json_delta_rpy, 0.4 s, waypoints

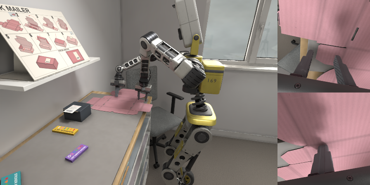R 574 -137 30, 0 41 -91, -100 0 0, 0. L 355 -98 39, 9 -18 -98, 99 -4 10, 45. Base. Camera 136 1031 543, 20 -91 -37, -98 -22 1

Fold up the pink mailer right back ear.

{"right": {"position": {"x": 0.1, "y": -0.9, "z": -11.0}, "rotation": {"roll": -0.3, "pitch": 0.1, "yaw": 0.0}}, "left": {"position": {"x": 15.2, "y": -0.9, "z": -5.4}, "rotation": {"roll": 0.0, "pitch": 0.1, "yaw": 0.0}}}
